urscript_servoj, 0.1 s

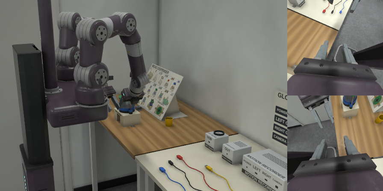R joints -25 5 67 93 98 39 22, 315 82 237, 0 69 -72, 100 0 0, 56. L joints 44 12 79 85 58 53 5, 284 194 186, 20 -74 -64, -97 -26 0, 44. Torso joints 853. Base. Camera -303 -1455 803, 40 87 -30, 91 -42 0
servoj([-0.4336, 0.0867, 1.1712, 1.6160, 1.7115, 0.6890, 0.3893]) # right
rq_move(104) # right
servoj([0.7692, 0.2098, 1.3706, 1.4821, 1.0118, 0.9170, 0.0861]) # left
rq_move(135) # left
set_torso([0.853])
set_base([0.000, 0.000, 0.0000])

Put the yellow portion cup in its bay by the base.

servoj([-0.4391, 0.0900, 1.1688, 1.6129, 1.7127, 0.6855, 0.3939]) # right
servoj([0.7732, 0.2164, 1.3676, 1.4767, 1.0063, 0.9201, 0.0888]) # left
set_base([-0.002, -0.020, 0.0014])
